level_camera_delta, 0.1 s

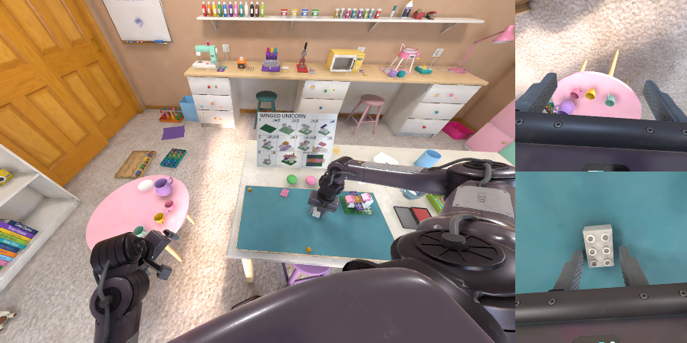R 269 702 380, 0 100 0, 93 0 -37, 44. L -302 575 167, -7 96 27, -54 18 -82, 110. Base. Head -22 48. Camera 732, 0 74 67, 100 0 0

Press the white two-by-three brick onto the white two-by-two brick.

R500500500500500500460 L500500500 B500500500 E500500
